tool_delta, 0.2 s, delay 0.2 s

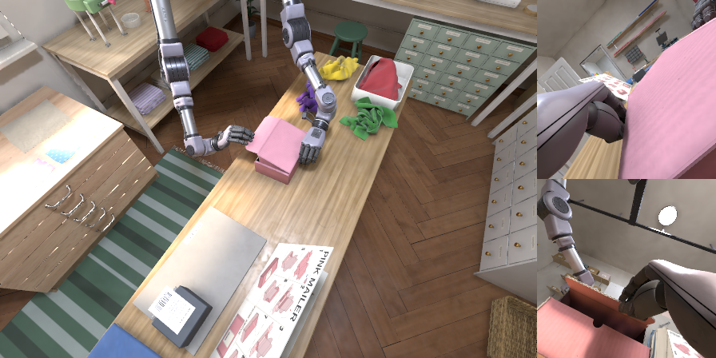R -87 765 636, 98 10 -14, 10 -99 -1, 0, tips 15 42 124, 21 55 125, 5 56 124, -11 55 122, -29 53 109. L 120 817 554, -24 85 -48, 38 53 76, 0, tips 15 -40 124, 21 -50 125, 5 -50 125, -11 -51 121, -29 -52 110. Base. Camera 1669, -2 87 50, 100 2 0

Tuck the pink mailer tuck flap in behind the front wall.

R495526520514499501500t502514494i500494498m500499499r500496498l499500500 L503500501500500500500t504471486i499515493m500507496r500500500 B500500500
